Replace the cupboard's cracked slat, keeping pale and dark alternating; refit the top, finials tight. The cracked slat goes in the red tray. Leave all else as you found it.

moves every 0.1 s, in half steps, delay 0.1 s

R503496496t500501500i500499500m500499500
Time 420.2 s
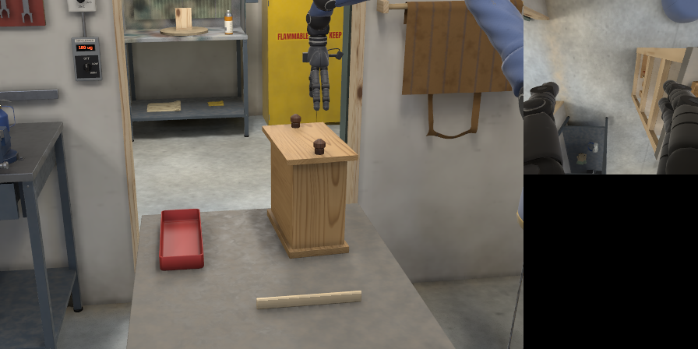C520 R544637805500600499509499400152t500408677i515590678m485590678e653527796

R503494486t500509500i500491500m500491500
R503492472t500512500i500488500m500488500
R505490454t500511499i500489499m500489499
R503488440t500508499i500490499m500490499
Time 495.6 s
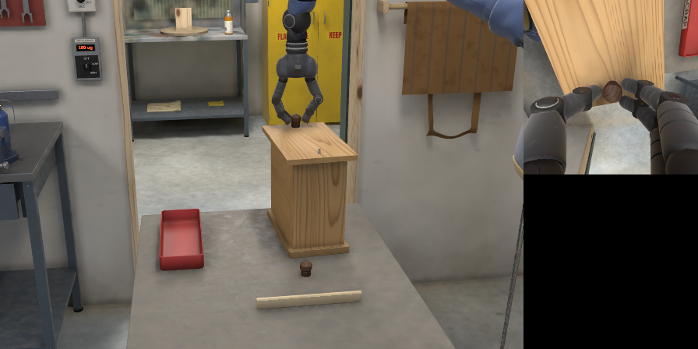C520 R521624707500600500401500514028t500474677i515525678m485525678e602520778

R503498496500518500500
hold
hold
hold
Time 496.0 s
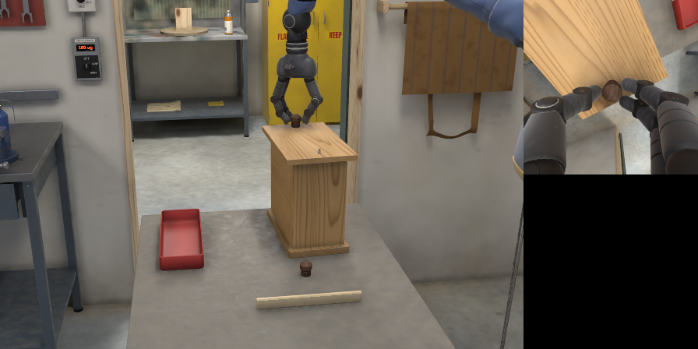C520 R522624707500600500407500538028t500474677i515525678m485525678e602520778

hold
R502498498500498500500t500505500i500495500m500496500
Re502492498
R503496496500496500500t500505500i500495500m500496500e503482494
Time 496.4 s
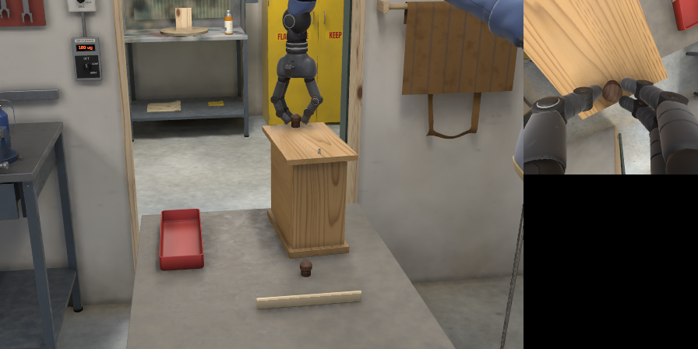C520 R522624707500600500407500537026t500475677i515524678m485524678e602520778

R503496496500492500500t500499500i500500499m500496500e503482494
R501496496500486502500i500500499m500496500e502492498
R502496498500474502500t500504499i500496499m500499500
R502496500500446502500t500508498i500494499m500497499
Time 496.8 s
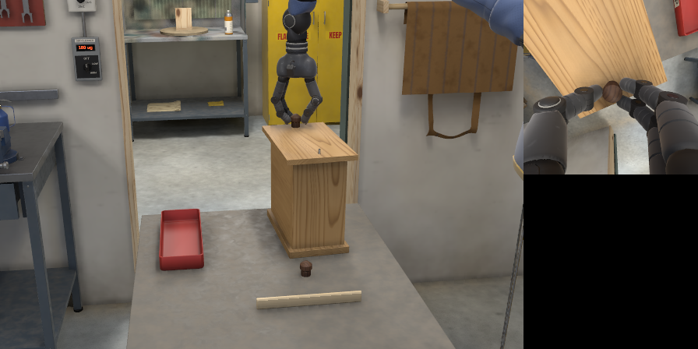C520 R521624706500600500405500531022t500476677i515523678m485520678e603516777

R502496498500420502500t500509497i500492498m500496498e501492496
R500496498500410502500t500508497m500495498
R500496498500408502500t500509497i500492498m500495498e501488494
R500496498500406502500t500510497i500491498m500494498
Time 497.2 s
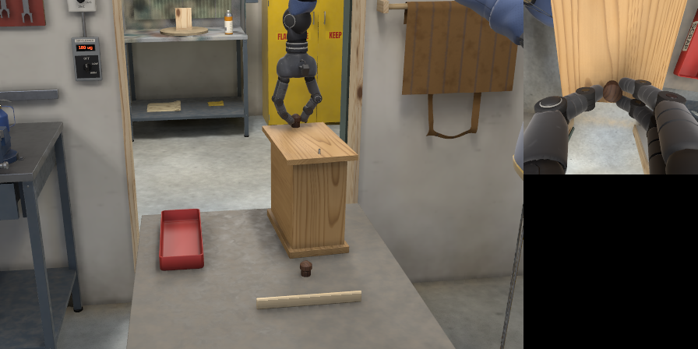C520 R521624707500600500405500470019t500478677i515521678m485519678e604514776

R500496498500406502500i500491497
R500496498500408502500e500488492
R501496496502410502500
R501496496502414502500
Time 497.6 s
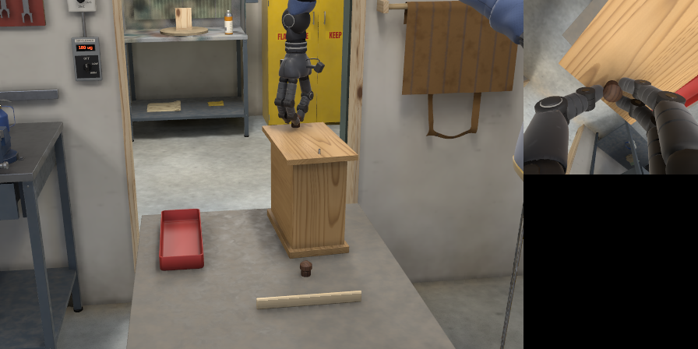C520 R521624707500600499441500420019t500479677i515521678m485519678e604511775

R501496496500412502500
R501496496500410502500
R501496496500408502500
R501496496500406502500
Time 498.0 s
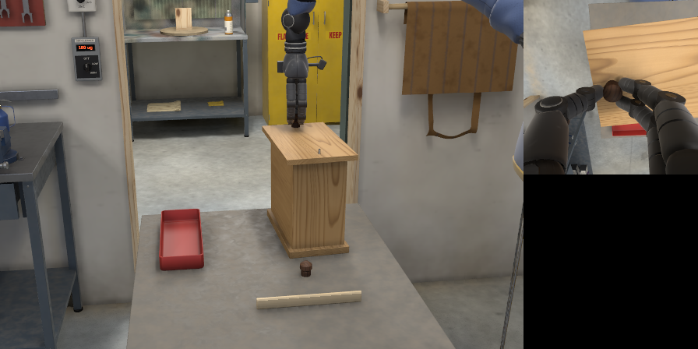C520 R521624707500600500514500401018t500479677i515521678m485519678e604509774

R503496496500408502500e499490494
R503496496500406502500
R503498496500406502500e500486492
R503496496500406502500
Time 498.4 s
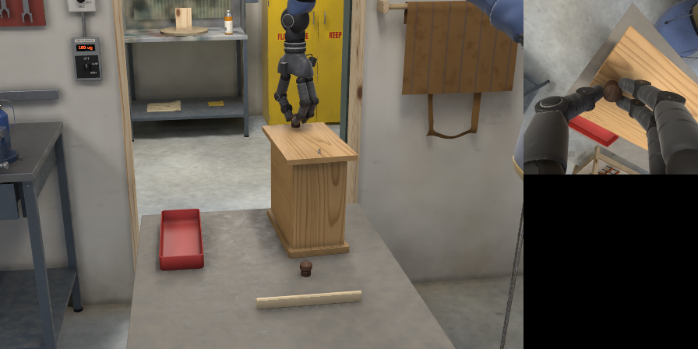C520 R520624707500600500575500434018t500479677i515521678m485519678e604506772

R503496494500406502500e498486489
R503496496500404502500
R503496496500402502500e500484488
R503496496500402502500
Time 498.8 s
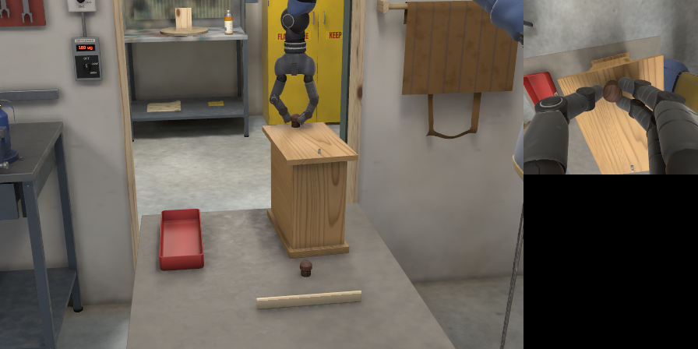C520 R520624706500600500600500502018t500479677i515521678m485519678e604502770

R503496496500404502500
R503496496500404502500e498482487
R505496497500402502500
R503496496500402502500e501482486
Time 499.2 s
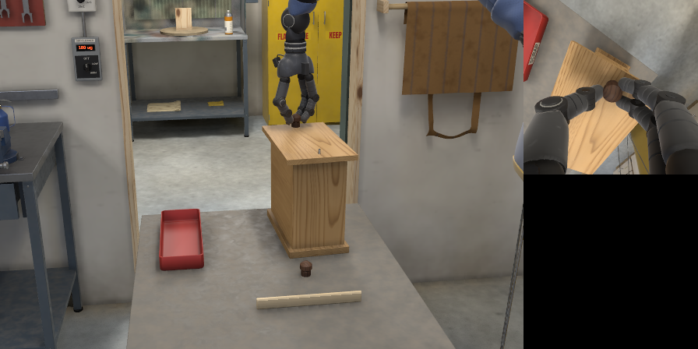C520 R521624706500600500572500569019t500479677i515521678m485519678e604497767

R503496496500404502500
R503496496500404502500
R502496498500402502500e501480486
R502496498500404502500
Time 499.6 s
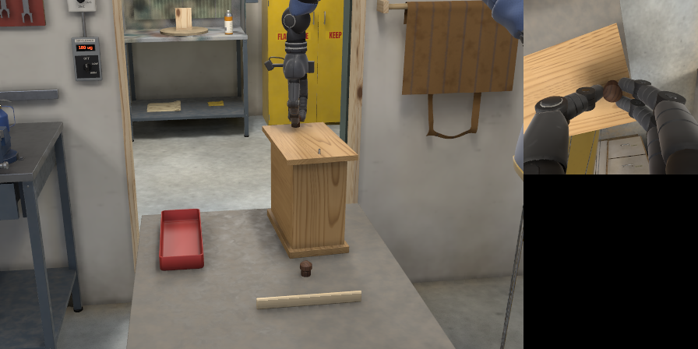C520 R521624706500600500506500600018t500479677i515521678m485519678e605493763

R503496496500406502500
R502496498498404502500
R502496498500418502500
R503496496500454502500t500510496m500496499
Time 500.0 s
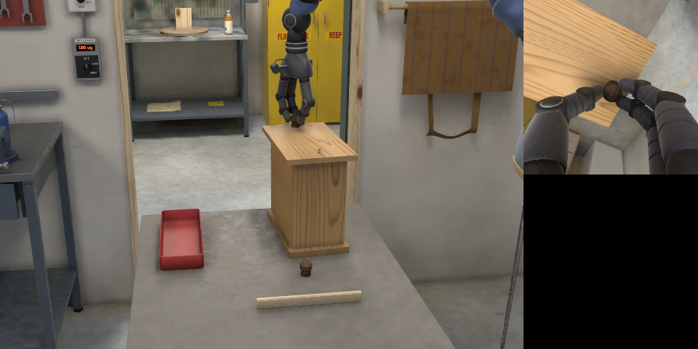C520 R521624707500600500439500579018t500478677i515520678m485519677e606488760

R501496496
hold
R501496496500500500500
hold
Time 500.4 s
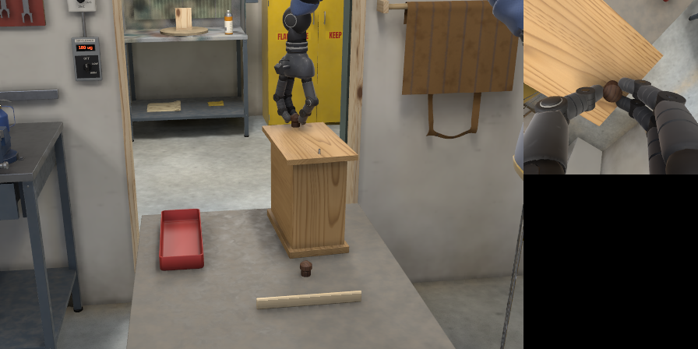C520 R522624707500600500429500571019t500479677i515520678m485519678e606487759

hold
R501496496500504500500t500507497i500494498m500497499e495518513
R501496496500508500500t500502500i500499500m500499500e496530522
R501498496500516500500t500499500i500501500m500501500e495538528
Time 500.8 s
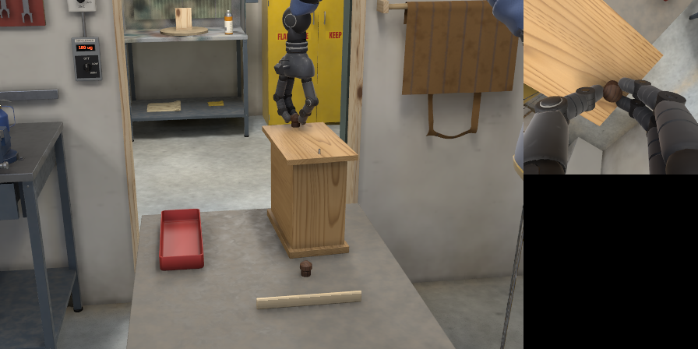C520 R522624707500600500430500571019t500478677i515521678m485519678e606488760

R501498496500528500500t500498500i500503500m500503500e493552535
R501498496500556500500t500497500i500504500m500504500e490570545
R500498498500584498500t500497500
R500498498500596498500i500501500m500502500
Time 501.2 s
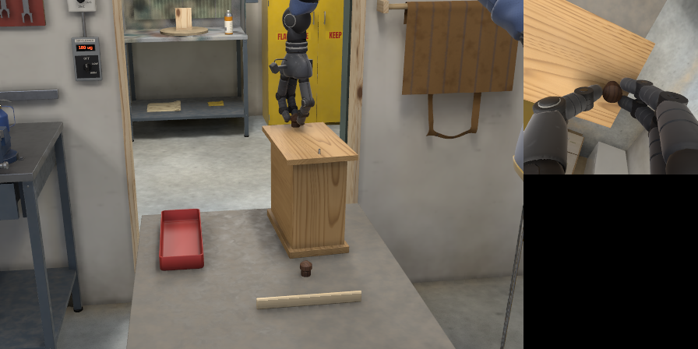C520 R521624706500600500449500586024t500476677i515523678m485522678e605498768

R501496496500596498500
R503496496500598498500e494524511
R500496498502598498500t500500499m500501500
R500498498502596498500
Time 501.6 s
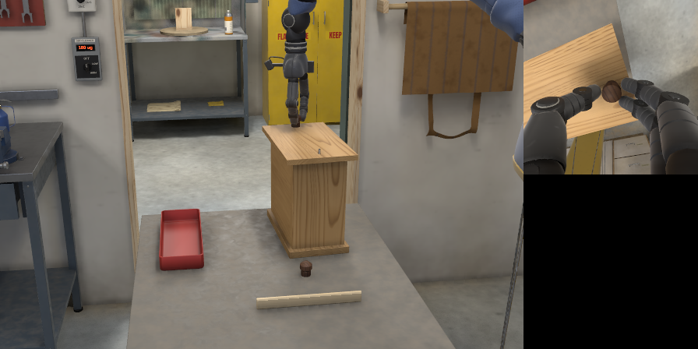C520 R521624706500600500529500596028t500474677i515525678m485524678e604504771

R502500498500596498500e496522509
R500498498500592500500i500501500
R502496498500592498500
R502496498500592498500e497518507
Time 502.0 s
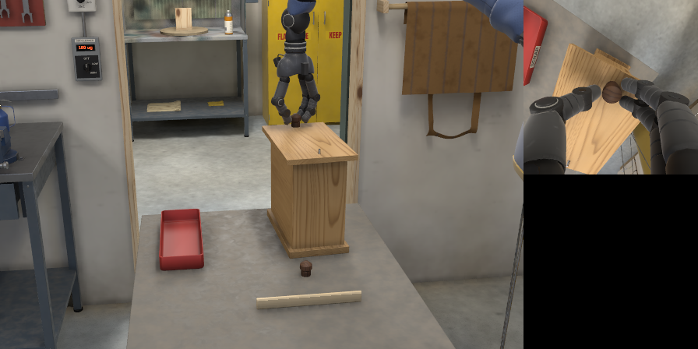C520 R520624706500600500585500552028t500474676i515525678m485525678e604508773

R502498500502594498500
R502498498502592498500
R502498498500592498500e499518508
R502498498500594498500
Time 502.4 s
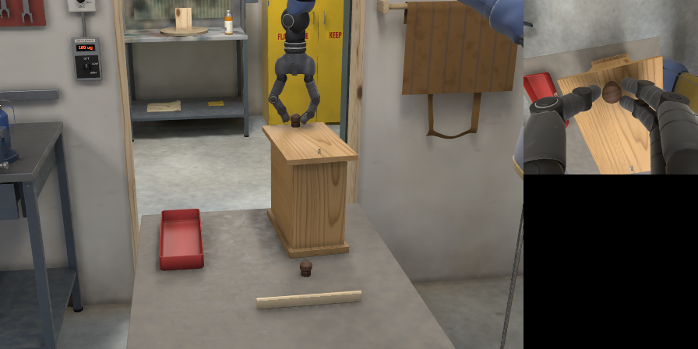C520 R520624707500600500599500483029t500474676i515526678m485525678e603512775

R502494498500592498500
R504496499500594498500e499516508
R504498499502592498500
R504498499502592498500
